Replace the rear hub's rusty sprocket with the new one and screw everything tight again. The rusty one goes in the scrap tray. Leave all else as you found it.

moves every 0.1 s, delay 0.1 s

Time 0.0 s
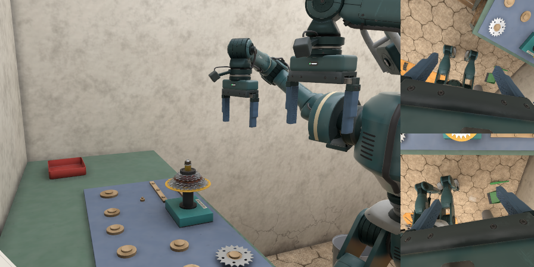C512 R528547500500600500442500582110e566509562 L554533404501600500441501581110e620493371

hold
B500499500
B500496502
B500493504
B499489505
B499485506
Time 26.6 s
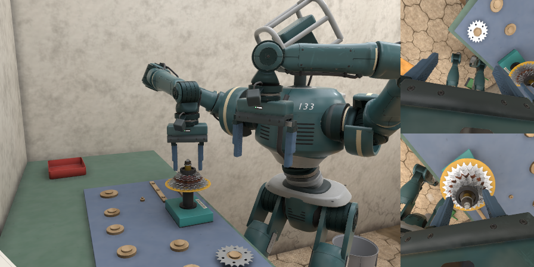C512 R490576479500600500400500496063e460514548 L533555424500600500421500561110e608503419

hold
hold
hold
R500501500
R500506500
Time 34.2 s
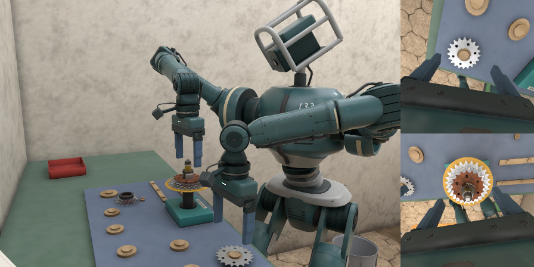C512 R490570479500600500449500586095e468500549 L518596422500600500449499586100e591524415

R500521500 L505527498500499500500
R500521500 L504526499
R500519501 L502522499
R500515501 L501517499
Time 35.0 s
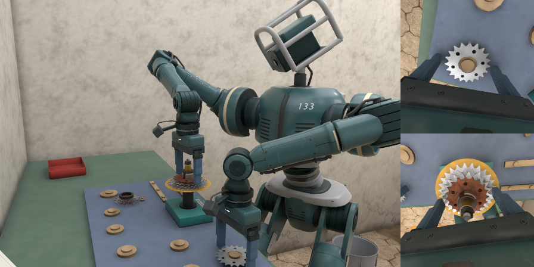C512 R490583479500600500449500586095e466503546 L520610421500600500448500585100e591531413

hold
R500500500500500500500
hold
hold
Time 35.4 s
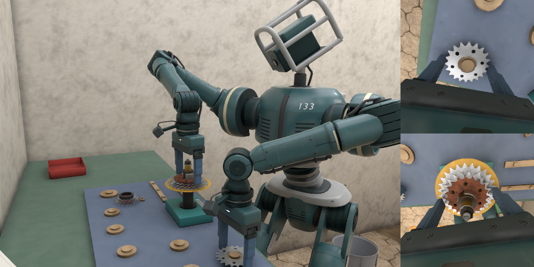C512 R490583479500600500449500586095e466503546 L520610421500600500448500585083e591531413

hold
hold
hold
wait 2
R500497500
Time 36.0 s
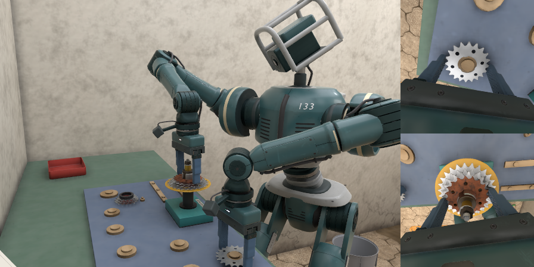C512 R490583479500600500449500586082e466503546 L520610421500600500448500585082e591531413

R500495500
R499494501
R499493501
R498494503
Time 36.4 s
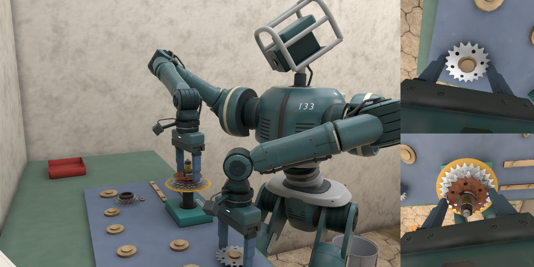C512 R490581479500600500449500586082e466503547 L520610421500600500448500585082e591531413

R498495504
R498496504
R497497504
R498497503
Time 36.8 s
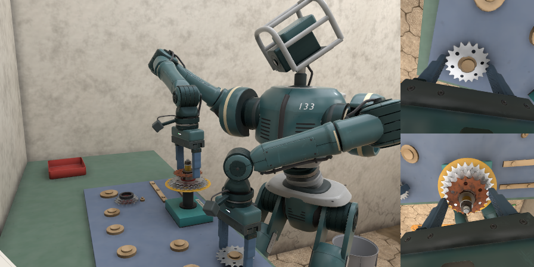C512 R490579480501600499448501586082e466502548 L520610421500600500448499585082e591531413

R498497502
R499496501
R500494500
R500492499
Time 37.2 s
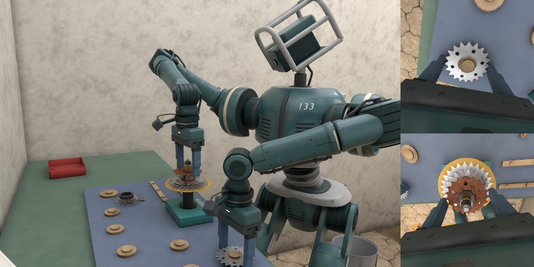C512 R490578480500600500449500586082e467502548 L520610421500600500448500585082e591531413

R500492499
R500495500
R500498500
hold
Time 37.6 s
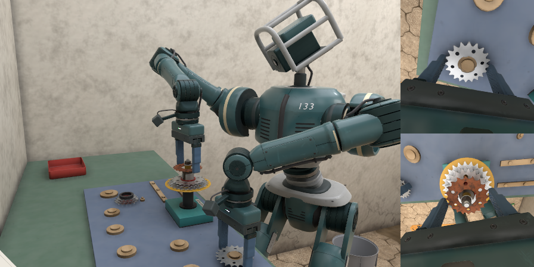C512 R490575480500600500449500586082e467501548 L520610421500600500448500585082e591531413

hold
R500487500 L500487501
R499475500e502496507 L499473502
R495470504499501501500 L496464508
R488473510499502502500 L493461515e496478508
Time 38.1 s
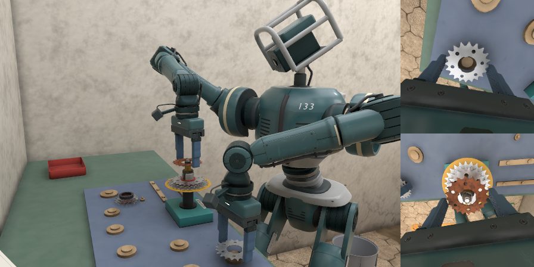C512 R490569479500600500449500586082e468500549 L520605422499600500448499585082e592528413

R473484522499504503500 L487460527e488476513
R459496533498507505500 L482460536
R451506540497508506500 L480461540
R447510543497508507500 L480461540
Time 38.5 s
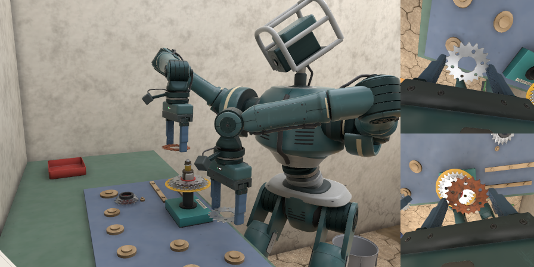C512 R479562488495600497454500589082e467502563 L514587433499600500448500585082e587519418

R444512546498509508500e494543552 L480462540
R443514547498510509500 L479464541500501500500
R443515547498510509500 L477472545
R443514547498509509500 L476480548
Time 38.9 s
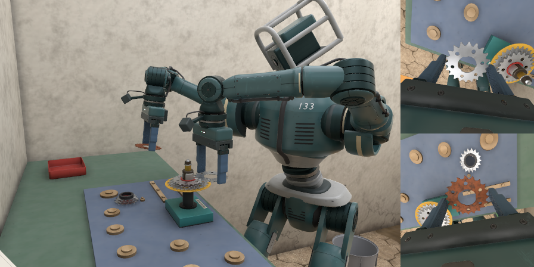C512 R458566505486599494465501594082e465520586 L506573448500600500448500585082e577511429

R442514547499509509500 L475490549e470495536
R442514548499510509500 L476498547e472499536
R442514548499510509500 L481501537e478502529
R442513548500510509500e512540510 L488501524
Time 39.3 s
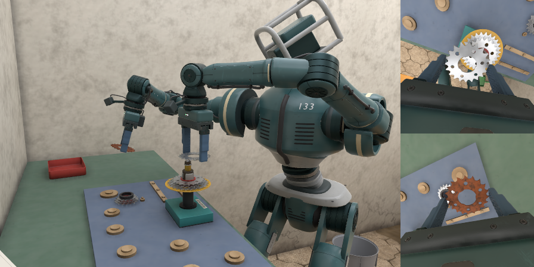C512 R430573528472596493480501598082e468547599 L494565472500600500449500586082e564509444

R443513549501510509500e511526508 L494500511501500500500
R443513550501510509500 L498500503
R442513549500509509500
R441512549501509510500
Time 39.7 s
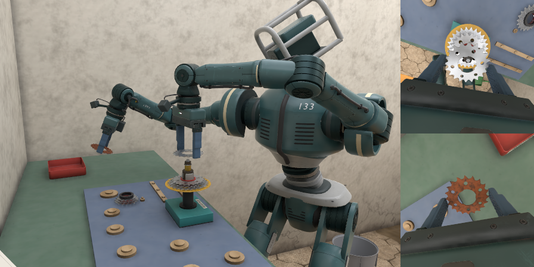C512 R406580549461592497494500600082e472561602 L491566478500600500448500586082e561510449

R442512549501510510500 L500500500
R443512549501510509500
R446511546501509509500
R451510542502508509500
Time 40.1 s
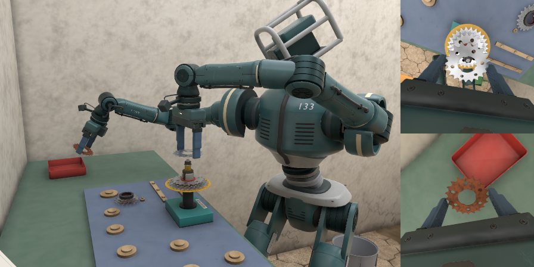C512 R381586570450587504508501600082e472560602 L491566478500600500449500586082e561510449

R462506532502506507500
R474502522501504505500
R486499511
R495498504
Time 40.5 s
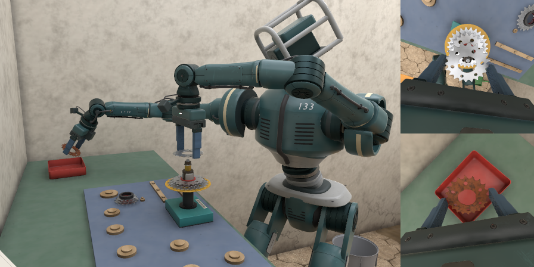C512 R365590585443582510518500598082e468550599 L491566478500600500449500586082e560510449

hold
R500499500500500501500
hold
hold
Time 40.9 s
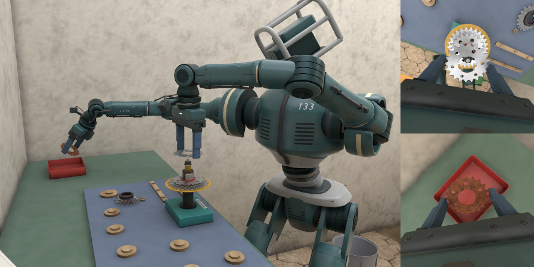C512 R364590586442581511518500598082e468549599 L491566478500600500449500586082e560510449

R498510498500501497500 L500510501
R496520498499502494500 L500520501
R494523500499503494500 L500523500
R494525499499502494500 L500521500
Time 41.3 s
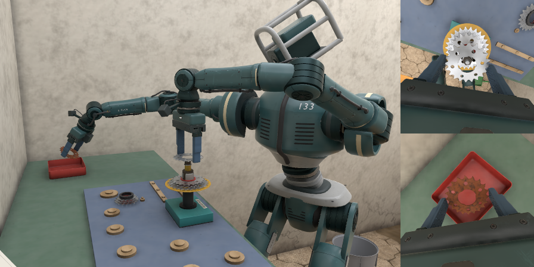C512 R363594585446583511520500598082e465540595 L491570478500600500449500586082e560512448

R496526498499501496500e486496471 L500515501
R499524498 L500507500
R500520500
R501517501
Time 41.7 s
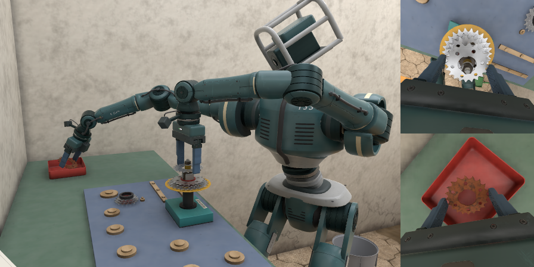C512 R361605584451586511522500598082e460536584 L491577479500600500449500586082e559515447

R500511500
R500505500
hold
hold
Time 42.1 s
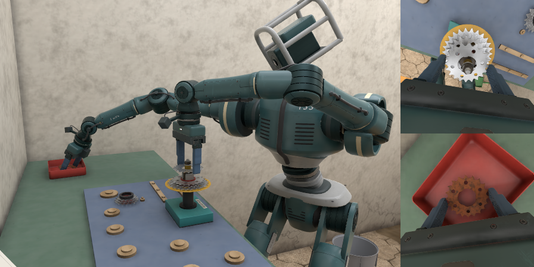C512 R361610584451587511521500598082e459538582 L491577478500600500449500586082e559515447

hold
L499501500
L499503500
L500505500
L500505500
L500505500
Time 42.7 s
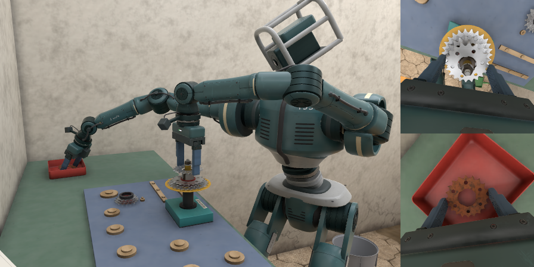C512 R361610585451587511521500598082e459538582 L491578478500600500449500586082e559515447

L500505500
L500505500
L500505500
L500505500
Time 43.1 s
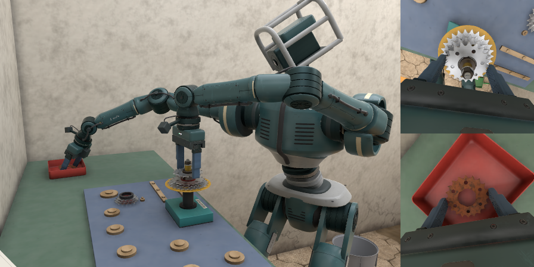C512 R361610585451587511521500598082e459538582 L491580478500600500449500586082e559516447

L500505500
L500505500
L500505500
L500505500
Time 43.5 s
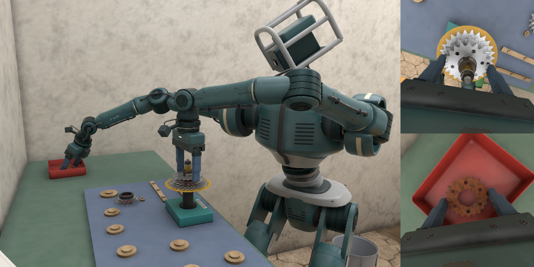C512 R361610585451587511521500598082e459538582 L491582478500600500449500586082e558517447

L500504500
L500503500
L500501500
hold
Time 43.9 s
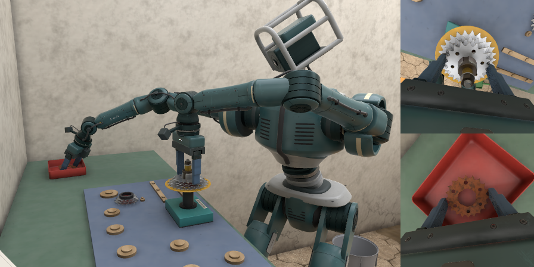C512 R361610585451587511521500598082e459538582 L491584478500600500449500586082e558518446

hold
R500500500500500500511 L500500500500500500511
hold
hold
hold
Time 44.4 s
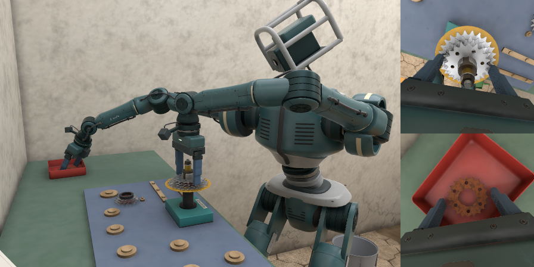C512 R361610585451587511521500598093e459538582 L491584478500600500449500586093e558518446

hold
hold
R500487500 L500487500
R501474499 L500473500
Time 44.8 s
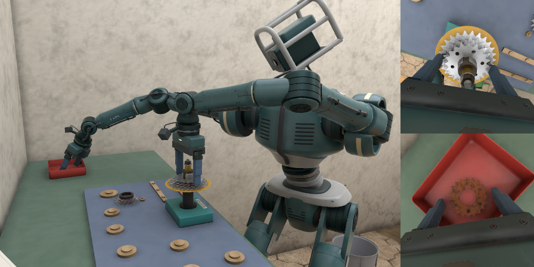C512 R361610585451587511521500598093e459538582 L491584478500600500449500586093e558518446

R505466494500500499500e509489515 L501464500
R509462490500499499500e511494522 L501462500
R519468480499497496500e513506527 L507468491
R533480466498493493500e513521528 L518477476
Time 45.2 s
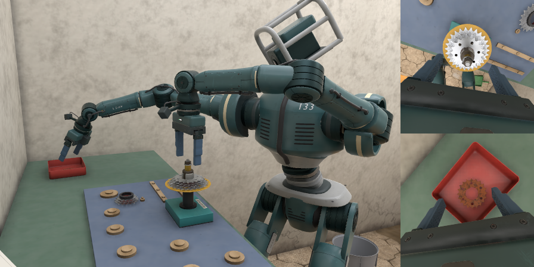C512 R364594581452587510520500598093e462534589 L491568478500600500449500586093e560512448

R542490454499490491500 L527486464500500500517e529486471
R548496448499489491500 L532492456e536489466
R550499448499489490500 L535494453e539493465
R550501448500489490500 L536492452e541496468
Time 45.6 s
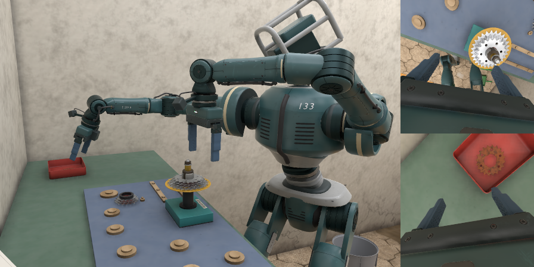C512 R383590561462593502506500600093e467546598 L503563461499600500449500586109e572507437

R551501448500489490500 L536489452
R552502449500489489500 L536488452
R552502449501489489500e494466489 L536488453
R552502449501489489500 L535489454
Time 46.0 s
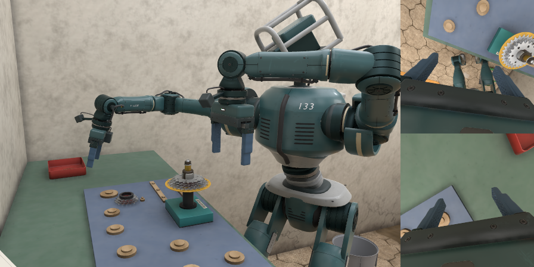C512 R404590539475597498490499599093e467543598 L519558440499600501449499586110e590506423

R552505449501489489500 L530490460e533500489
R550507451501490489500 L522492470
R547511454501490490500 L513495482
R543515457502491491500 L506498492
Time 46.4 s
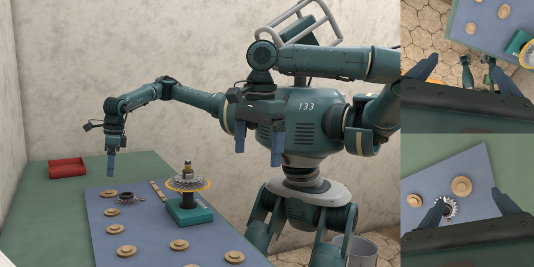C512 R425591518489599498474499597093e463526588 L531554425500600501449499586110e605506418

R536516465502492492500
R527514474501494493500
R518510484
R508505493499499498500
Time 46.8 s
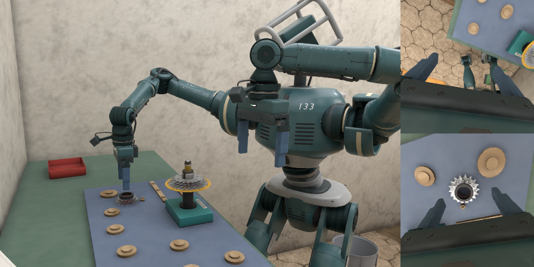C512 R438597504499600501464499593093e460518573 L532554424500600500449500586110e607507417

R502501498499499499500
hold
hold
R501510500500500500493
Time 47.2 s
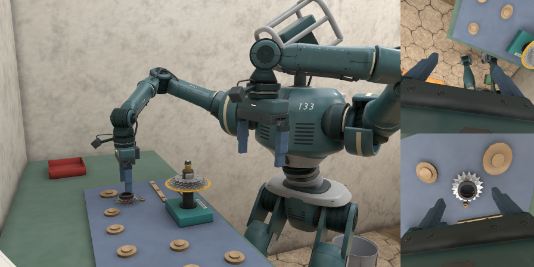C512 R440598504500600500463500593093e460518571 L532554424500600500449500586110e606507417

R501520500500499500500
R500522501
R500519501
R500516500
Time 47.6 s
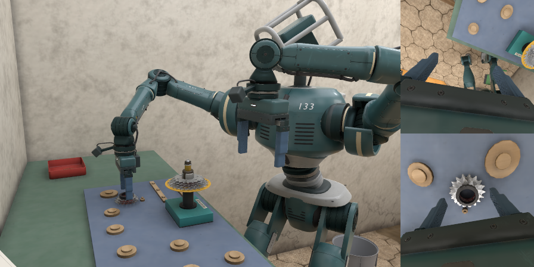C512 R440604504500600500463500593086e459520570 L532554424500600500449500586110e606507417

R500513500
R500508500
hold
hold
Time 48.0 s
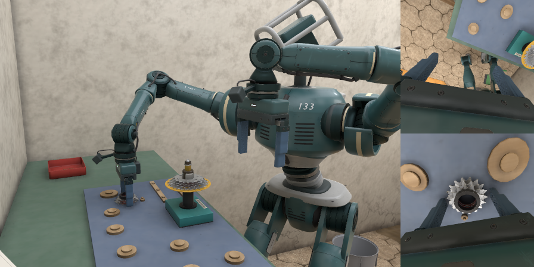C512 R440610504500600500463500593086e458521568 L532554424500600500449500586110e606507417

R500500500500500500478
hold
hold
hold
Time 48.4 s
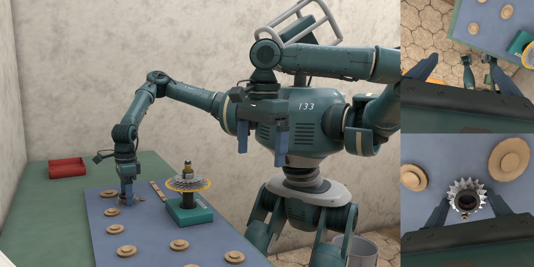C512 R440610504500600500463500593074e458521568 L532554424500600500449500586110e606507417

hold
hold
R500486500
R500472500e504495510
R502462499e505493511
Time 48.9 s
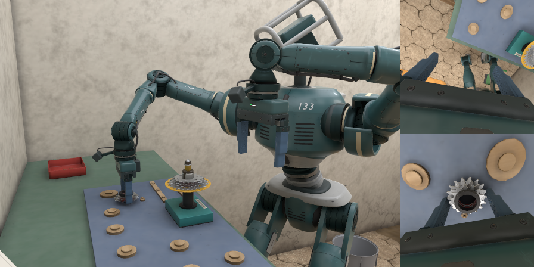C512 R440608504500600500463500593074e459521569 L532554424500600500449500586110e606507417

R505459497500498500500
R512460493500491500500
R521463490501483500500
R529465486501477500500
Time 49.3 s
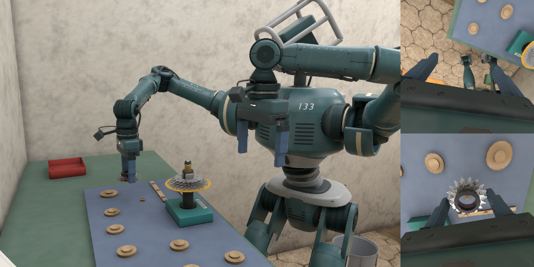C512 R444589502500600500454500589074e461516572 L532554424500600500449500586110e606507417

R535466483500473500500
R537466482500472499500
R538467482500472499500
R538468481500472500500
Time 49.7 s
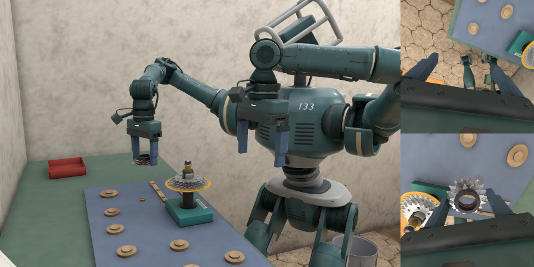C512 R459574494500600500423500563074e464509569 L532554424500600500449500586110e606507417

R539471481500472500500
R542478480500472499500
R544486479499472499500e501494476
R541495480499473500500e497502475
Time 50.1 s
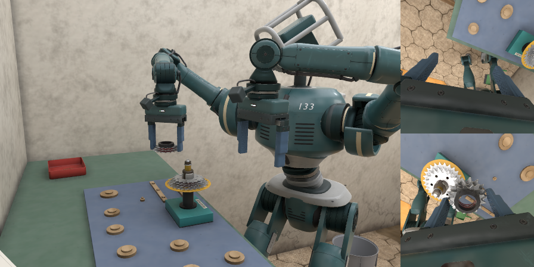C512 R477563486500600501403500525074e467501561 L532554424500600500449500586110e606507417

R534504483500477500500e496506475
R523516489500486499500e493512480
R511526495e492513489
R504528499
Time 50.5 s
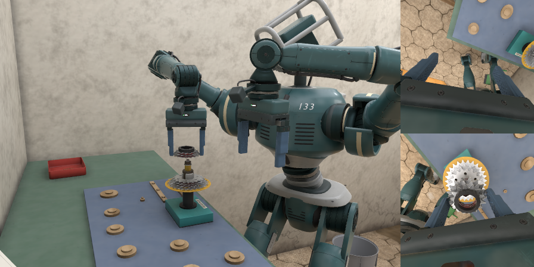C512 R490567480500600501400500497074e466503550 L532554424500600500449500586110e606507417

R501524500
R500514500
hold
hold
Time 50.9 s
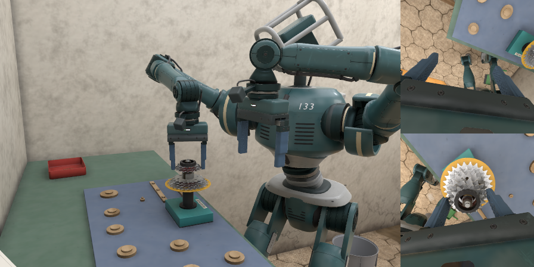C512 R490575479500600500400500497074e464507548 L532554424500600500449500586110e606507417

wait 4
R500500500
R500501500500499500500
R500503500
R500504500
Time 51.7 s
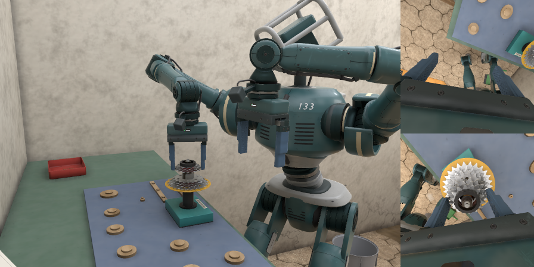C512 R490576479500600500400500496074e464507548 L532554424500600500449500586110e606507417

R500505500
R501505500
R501505500
R500504500
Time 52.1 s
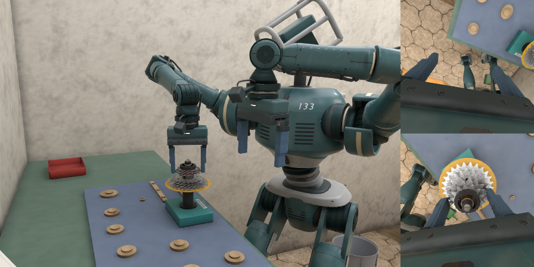C512 R490578479500600500400500496074e463507548 L532554424500600500449500586110e606507417

R500504500
R500505500
R500505500
R500504500
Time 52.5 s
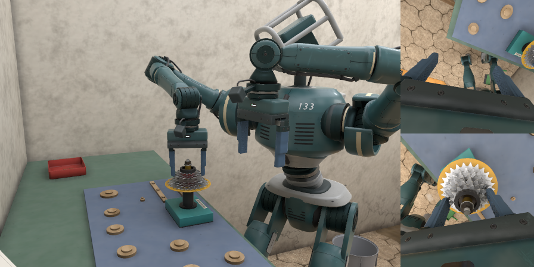C512 R490580479500600500400500496074e463508547 L532554424500600500449500586110e606507417

R500503500
hold
hold
hold
R500500500500500500510
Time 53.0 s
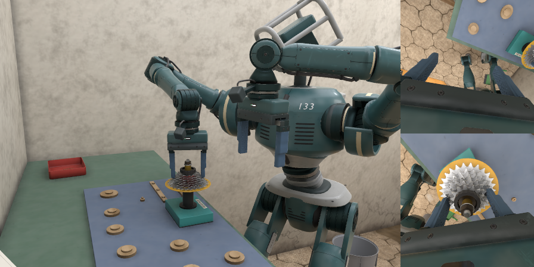C512 R490581479500600500400500496074e463508547 L532554424500600500449500586110e606507417

R500500500500500500507
hold
hold
R500498500500498500500
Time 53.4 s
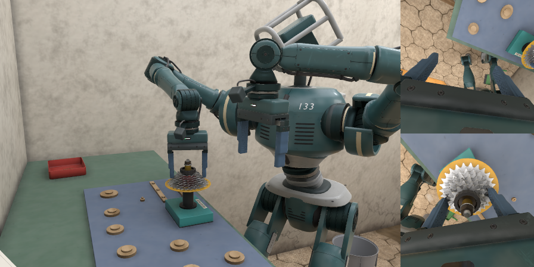C512 R490581479500600500400500496081e463508547 L532554424500600500449500586110e606507417

R500493500500496500500
R500489500500495500500
R500489499500494500500
R500492499
